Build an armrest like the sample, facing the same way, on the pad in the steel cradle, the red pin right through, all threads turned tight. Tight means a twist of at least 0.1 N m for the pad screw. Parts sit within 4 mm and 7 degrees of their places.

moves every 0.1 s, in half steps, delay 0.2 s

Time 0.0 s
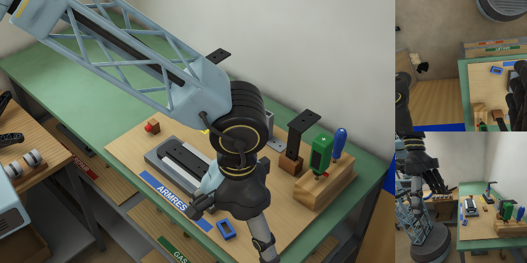C544 R507674363500600500442501582152t500408676i530590678m500590678r470590678e415534366

hold
Ri500503499r500503499
Ri500513494r500513494
Ri500520490r500520490
Ri500528482r500528482
Ri500522485r500522485
Ri500515489r500515489
Ri500508494r500508494
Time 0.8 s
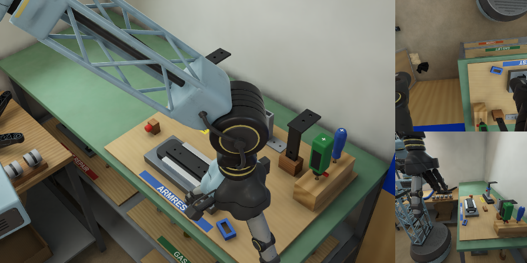C544 R507674363500600500442500582152t500407676i530613666m500590678r470613666e415534366

hold
hold
R501504512t500504500m500497500
R504508528t500507500m500493500
R509516551502498498500t500510500m500490500
R514522569t500511500m500489500
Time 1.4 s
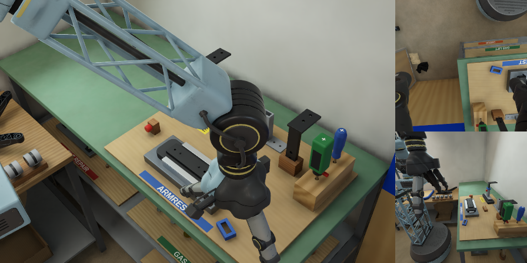C544 R507675365500600500442500582152t500409676i530625657m500588678r470625657e415534366

R517526589502498496500t500510499m500490499
R522532607504496494500t500508499m500490499
R522534615504496494500t500507499m500490499
R522536615504496496500t500506500m500489500
R522536617504496496500t500507500m500489500
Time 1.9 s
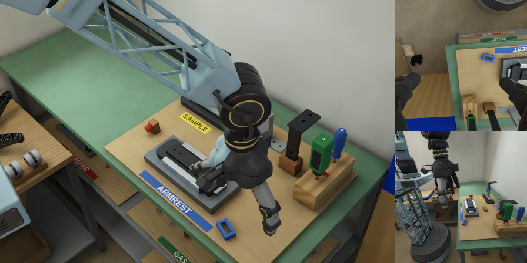C544 R512682388503600502440500580124t500424676i530625657m500571678r470625657e422537372

R522536617504496494500t500507500m500488500
R524534617504496494500t500508500m500488500
R524534617504496494500t500509500m500494500
R522536615504496496500t500509500m500494500
R524536615504496494500t500509500
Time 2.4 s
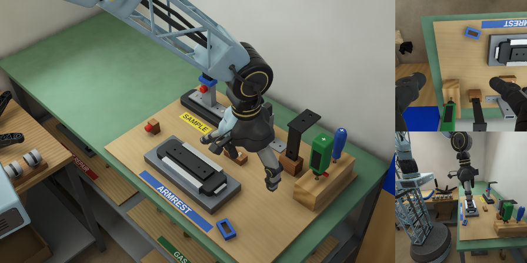C544 R518692420507600505438500578098t500433676i530625657m500555678r470625657e434543383

R522536615504496494500t500509500
R522536615504496494500t500499500
R524536615506496494500t500504500i500498502m500488499r500498502
R524536615506496494500t500499500i500499500m500499501r500499500
R524534615504496494500t500503500
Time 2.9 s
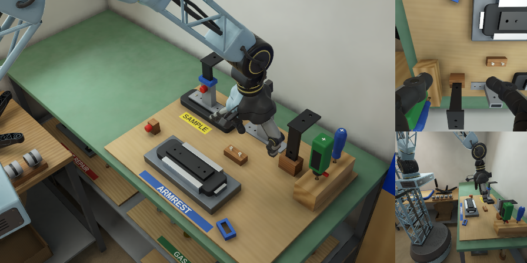C544 R525702452511599509435500576086t500442676i530625657m500550678r470625657e446553399

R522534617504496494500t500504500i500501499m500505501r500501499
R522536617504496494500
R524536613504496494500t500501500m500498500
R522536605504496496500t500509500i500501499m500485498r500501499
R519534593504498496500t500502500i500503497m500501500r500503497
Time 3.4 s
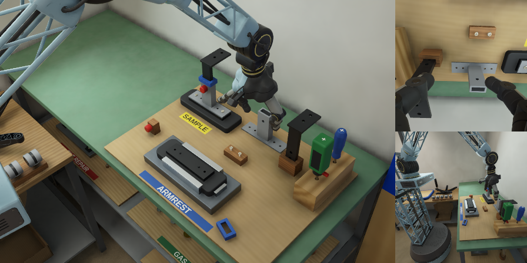C544 R531712484514598513432500574081t500445676i530622659m500549679r470622659e454566417

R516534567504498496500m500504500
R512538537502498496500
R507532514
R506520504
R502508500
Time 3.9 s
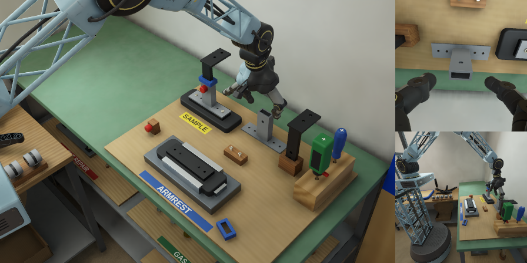C544 R536722503516598515431500572078t500448676i530622659m500549678r470622659e460580431

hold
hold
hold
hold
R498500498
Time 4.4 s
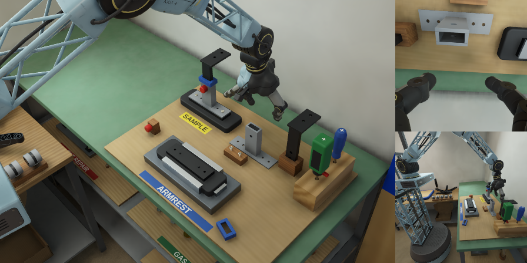C544 R536723503516597516431500572078t500448676i530622659m500549678r470622659e460582432

R489500485
R478498469500502500500
R467496450
R459496440500502500500
R463498444
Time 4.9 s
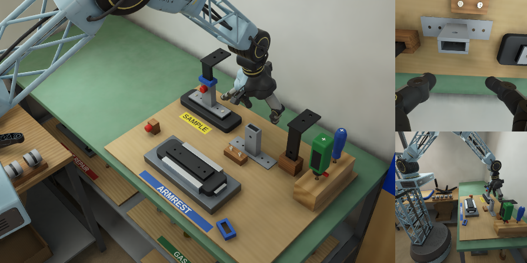C544 R533723499516597515431500573078t500448676i530622659m500549678r470622659e459579431

R470498458
R481500475500502502500
R491500487
hold
R500500500
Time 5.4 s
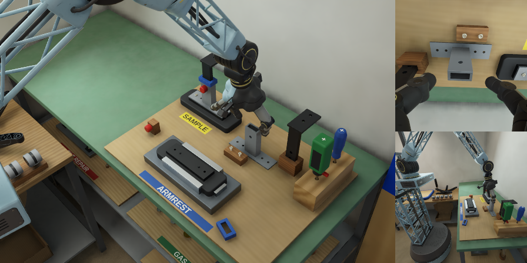C544 R525723487517597516433500574078t500448676i530622659m500549678r470622659e456570424

hold
hold
R504520504500498500500t500503500i500503498m500497500r500503498
R508540506t500507500m500493500
R510548507500498500500t500510500m500490500
R508542506t500512500m500488500
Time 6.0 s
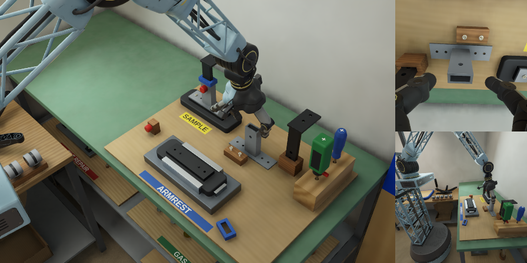C544 R525726488516597516432500573077t500449676i530623658m500548678r470623658e457572424

R504532504t500512500m500488500
R504520502t500512500m500488500
R502510500t500512500m500494500
Rt500507499i500498502m500490498r500498502
Rt500513496i500494505m500478493r500494505
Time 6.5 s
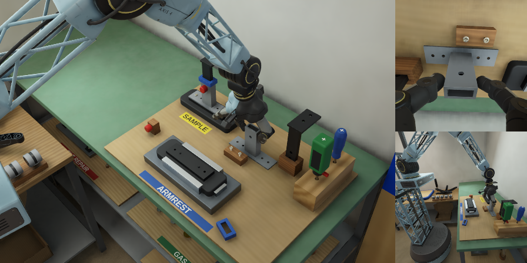C544 R527735489516597516431500573045t500464676i530624657m500532678r470624657e461579427

Rt500520492i500493506m500465486r500493506
Rt500522492i500492506m500464485r500492506
Rt500524492i500492506m500463485r500492506
Ri500492506r500492506
Ri500492505r500492505
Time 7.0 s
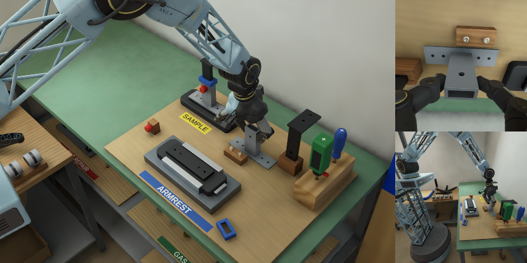C544 R527735489516597516431500573040t500467675i530617663m500530678r470617663e461579428

R500488500i500492505r500492505
R500470500i500492505r500492505
R494448498i500492505r500492505
R486428493i500492505r500492505
R465422484i500493504r500493504
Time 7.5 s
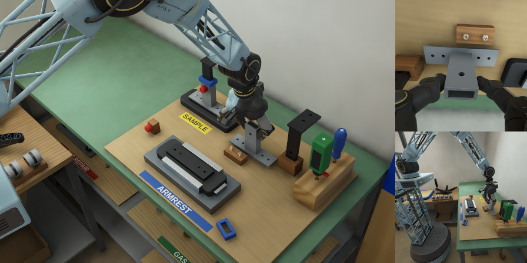C544 R527731489516597516431500573039t500467675i530605671m500530678r470605671e460578427

R431426472
R406444461
R392464456
R388478452
R386480452
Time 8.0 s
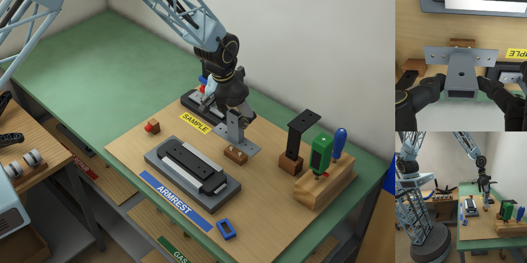C544 R510713482517597516431500573039t500467675i530597676m500530678r470597676e447559420

R392482454
R406488461498498502500
R429502470
R457522482
R480530491500500502500
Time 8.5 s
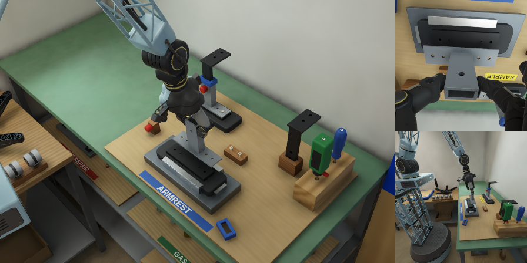C544 R482709470517597516431500572039t500467675i530597676m500530678r470597676e430543417

R496522498
R500510500
hold
hold
hold
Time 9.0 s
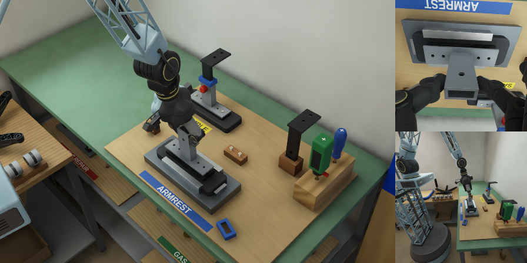C544 R478714469516597516431500572039t500467675i530597676m500530678r470597676e430544420

hold
R500504500
R500508502
R502510502
R502510500
R500512498
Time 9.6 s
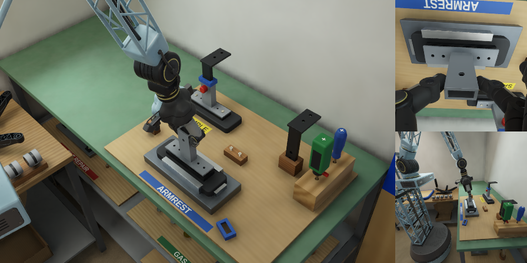C544 R478715469516597516431500572039t500467675i530597676m500530678r470597676e430545421

R500512498
R500510500
R500508500
hold
R498498500
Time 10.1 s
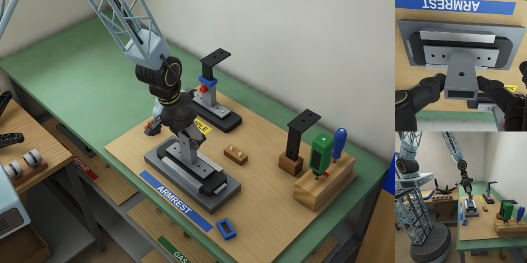C544 R479718469516597516431500572039t500467675i530597676m500530678r470597676e432547423

hold
R500500500
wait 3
Rt500517495i500500499m500470490r500500499
Rt500504503i500507496m500485499r500507496
Rt500475508i500516491m500515506r500516491
Rt500449503i500523485m500543505r500523485
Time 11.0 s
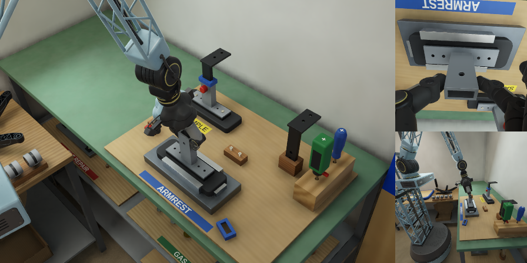C544 R479718469516597516431499572040t500467675i530597676m500530678r470597676e432547423

Rt500449499i500521485m500551501r500521485
Rt500461494m500546495
Rt500478494i500507494m500527494r500507494
hold
Rt500495498m500505498
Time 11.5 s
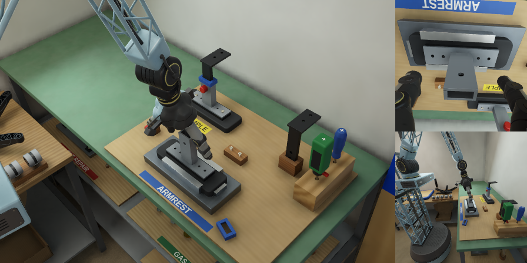C544 R479718469516597516431500572135t500419680i530622659m500577682r470622659e432547423

R500494500t500501499m500498499
R500480500t500505499m500494499
R504468502502506502500t500508499m500491499
R512468505502520504500t500509499m500490499
R524482507500534504500t500510499m500490500
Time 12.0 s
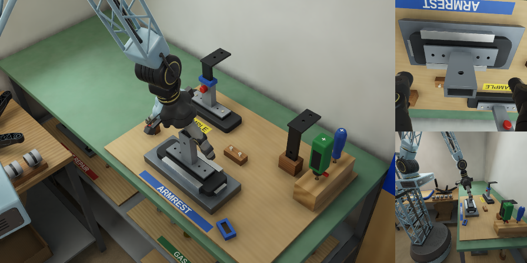C544 R479716469516597516431500572152t500412677i530625657m500587679r470625657e431546422

R531506512500546506500t500508500m500490500
R537524516502552508500t500507500m500489500
R539530512502554508500t500506500m500489500
R537528512502556506500t500507500m500488500
R535528514500556506500t500507499m500488500
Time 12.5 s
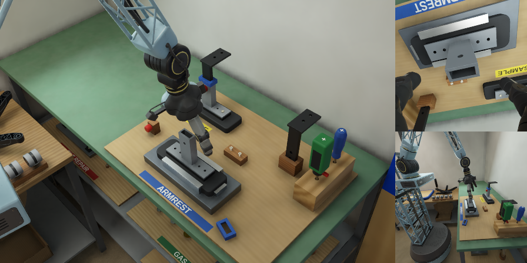C544 R485715471516598512459496591124t500424676i530625657m500571678r470625657e431547425

R537528514500554506500t500508499m500488500
R539528514502554506500t500508499m500488500
R539528514502556506500t500508500m500489499
R537526514502556506500t500509500m500488493
R537528512500554506500t500510500m500488488
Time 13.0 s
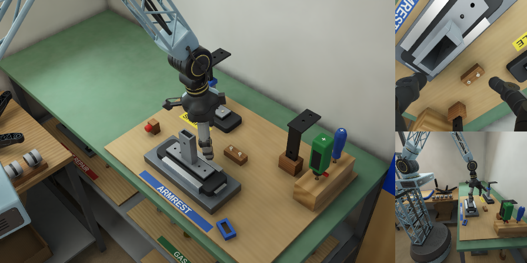C544 R496722475513599505512493599096t500434676i530625657m500553678r470625657e435556438

R540528510500554506500t500510500m500489484
R537528514502554506500t500510500m500490488
R537528514502554506500t500510497m500491494
R539528512502554506500t500511491m500490498
R539528512502556506500t500511487m500489500
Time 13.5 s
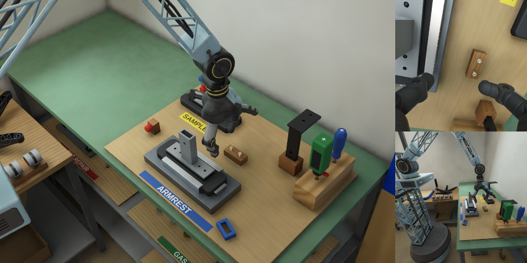C544 R506730478507600500561495579065t500447676i530625657m500534662r470625657e440567449

R535530512502552506500t500511485m500495500
R532536510502542506500t500510489m500495500
R524542507502530504500t500509494
R512542503502516500500t500507498
R502532502500506498500t500506500
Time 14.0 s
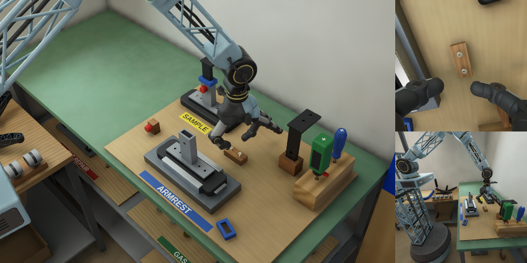C544 R516739482500600499591500541036t500464660i530625657m500523660r470625657e446581456

R500518500t500505501m500499500
R500506500t500506501
hold
R498500500t500500499m500499500
Rt500502498i500497503m500494497r500497503
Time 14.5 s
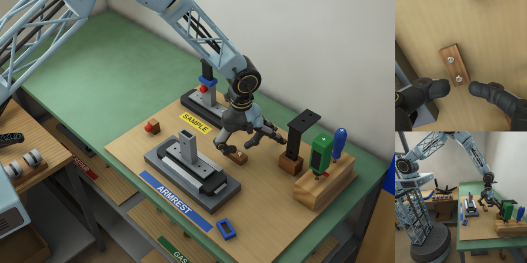C544 R518746482500600499594500534025t500473658i530625657m500521660r470625657e449587458

Rt500502500i500501500m500501500r500501500
R500506498t500504500m500498500
R500522498t500504501i500501499m500497502r500501499
R500528500t500505501m500496501
R500518500502500500500t500504500m500495500
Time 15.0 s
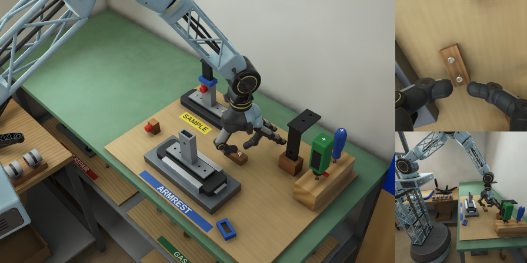C544 R517746482500600500594500534019t500477657i530625657m500519659r470625657e449587458

Rt500504500m500495500
Rt500504500m500495500
Rt500504500m500495500
Rt500504500m500495500
R500496498t500505500m500496500
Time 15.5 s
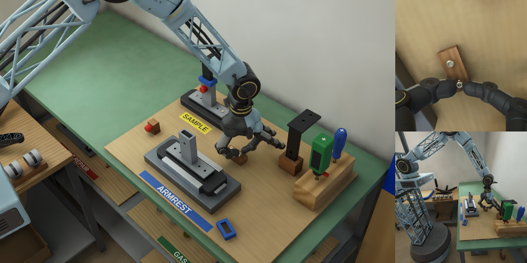C544 R517750482500600500594500534007t500482658i530623659m500512660r470623659e451590458

R500492498t500501498i500501499m500497498r500501499
R500488500t500502497i500497502m500495496r500497502
R500484500i500494505r500494505e490492507
R500482500t500505498i500493506m500493497r500493506e490490505
R500484500i500495503m500494498r500495503
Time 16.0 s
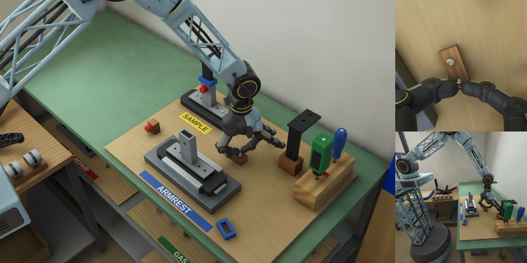C544 R517749482500600500594500534003t500484659i530621660m500510661r470621660e450588458

R500488500
Ri500498502m500494497r500498502
Ri500493505r500493505
hold
Ri500495503r500495503
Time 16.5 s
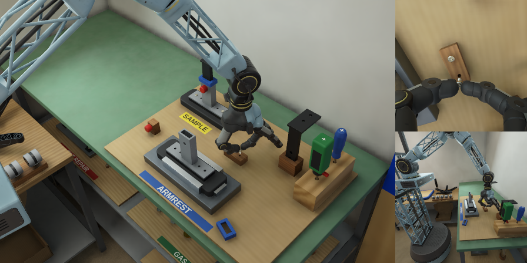C544 R518745482500600500594500534002t500484659i530612667m500510661r470612667e448586458

R500490500
R498474500
R496454498i500498501r500498501
R494436494
R485424485498502500500
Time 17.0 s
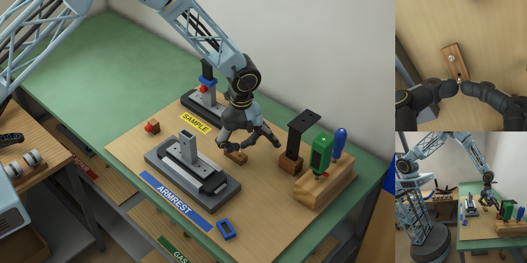C544 R517743482500600500594500534002t500484659i530606671m500510661r470606671e447584458

R468414468i500497501r500497501
R450412455500504502500
R441418445500506502500
R433432438500506502500i500498501r500498501
R427446434498506502500
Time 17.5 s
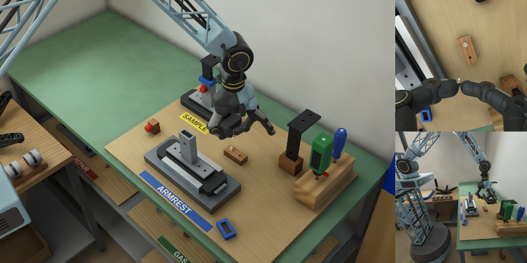C544 R510722476501600500595499532002t500484659i530602673m500510661r470602673e437566452

R431478436498506502500
R443534447
R462576466500502502500
R483588483
R494576496
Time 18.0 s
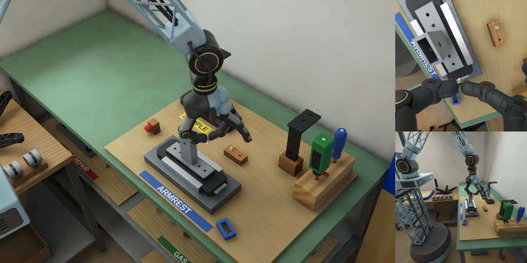C544 R493714460501600500596499527002t500484659i530600674m500510661r470600674e427551442

R498560498
R500542500
R500522500
R500508500
hold
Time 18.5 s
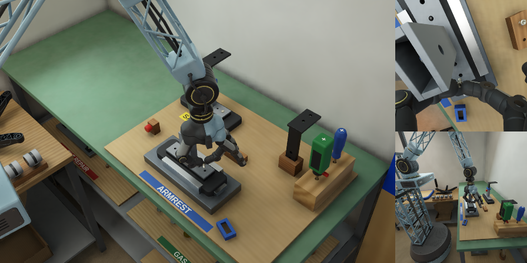C544 R490733458500600500596500527002t500484659i530600674m500510661r470600674e438562445

hold
hold
R500502500
R500506500
R500510500
R502510500
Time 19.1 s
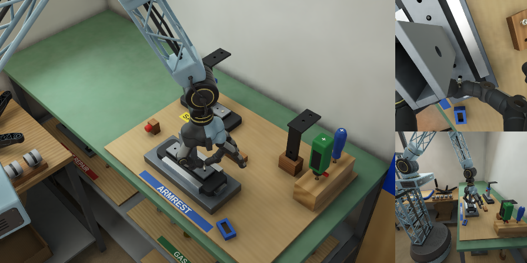C544 R490734458500600500596500527002t500484659i530600674m500510661r470600674e438562445

R502508500
R500506500
R498506500
hold
R500502500
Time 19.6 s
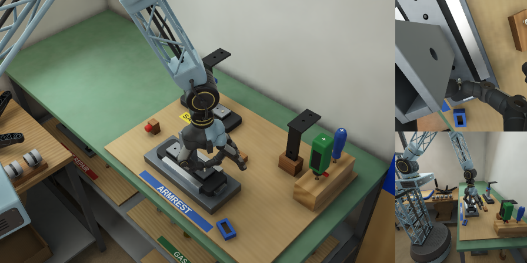C544 R491736458500600500596500527002t500484659i530600674m500510661r470600674e440564445

hold
hold
R500502500t500503498m500495497
Rt500501499m500498499
Rt500499500m500501500
R500496500
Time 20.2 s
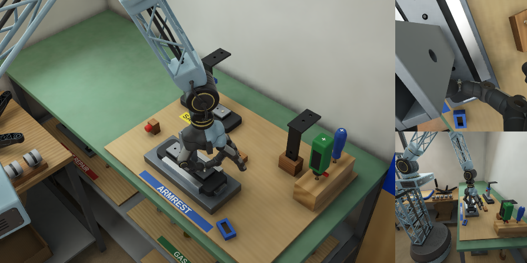C544 R491737458500600500596500527002t500484659i530600674m500510661r470600674e440565445

R500490500t500498500m500502500
R500482500t500498500i500502499m500503500r500502499
R500470500t500496500i500511494m500506500r500511494
R500462500t500494499i500516490m500508499r500516490
R500466498t500494499i500516489m500508499r500516489
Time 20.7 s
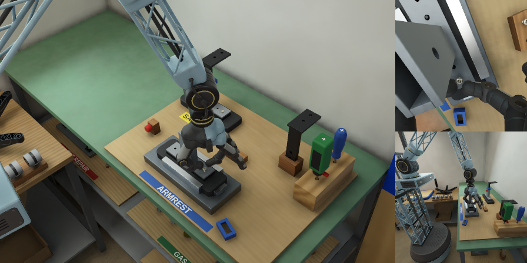C544 R491735458500600500596500527007t500482659i530601673m500512661r470601673e439563445

R500480498498500500500t500497499i500514490r500514490
R500492500i500510492r500510492
Ri500506495r500506495
Ri500502498r500502498
Ri500505496r500505496
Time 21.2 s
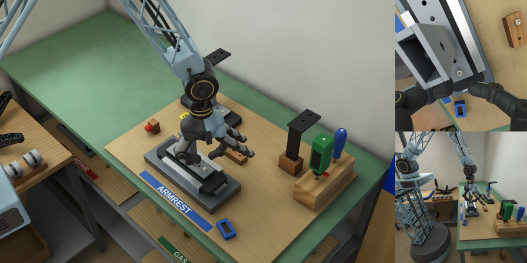C544 R491728458500600500596500527020t500477658i530622659m500520660r470622659e435559444

R500496500
R500482500i500503497r500503497
R500462500e476478497
R500442502500498500500e464466492
R506428506500496500500e459462488
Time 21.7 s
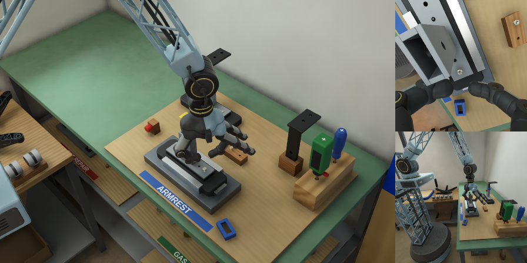C544 R491726458500600500596500527020t500477658i530625657m500521660r470625657e434558444

R520424529500490500500e462470494
R535434554500482502500e478488507
R550476575500474502500
R558522585500470500500
R558556583500470500500
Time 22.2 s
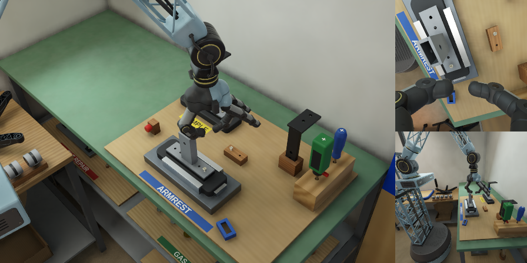C544 R496708466500600500593500537020t500477658i530625657m500521660r470625657e425550443

R550572577500474500500
R539588560500478498500
R529598548502482498500
R518596529502490498500
R509588515502496498500
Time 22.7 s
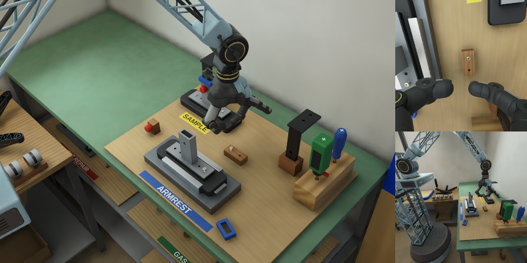C544 R509726485499600499581501559020t500477658i530625657m500521660r470625657e437568454

R504570504
R502552500
R500532498
R498516500
hold
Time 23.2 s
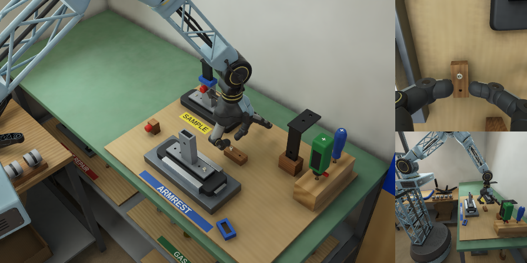C544 R511745489500600499579501561020t500477658i530625657m500521660r470625657e446584459

hold
hold
R500516500t500504500m500497500
R500530500t500505500m500495500
R500524500
Rt500504500m500495500
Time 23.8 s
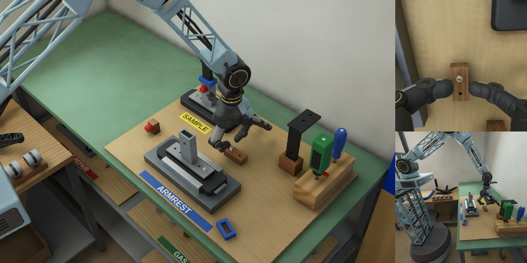C544 R511747489500600500579500561020t500477658i530625657m500520660r470625657e448586459

Rt500503500m500495500
Rt500503500m500495500
R500500500t500504500m500495500
Rt500504500m500495500
R500494500t500504500m500495500
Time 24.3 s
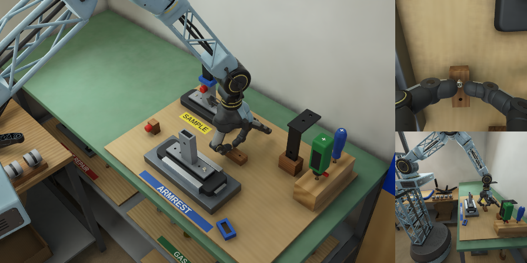C544 R511750489500600500579500561007t500483658i530625657m500513660r470625657e449588460

R500490500t500500499i500499501m500498499r500499501
R500486500t500502497i500494505m500495496r500494505
R500482500i500493506r500493506
R500482500t500504498i500492506m500494497r500492506
R500484500i500492506r500492506
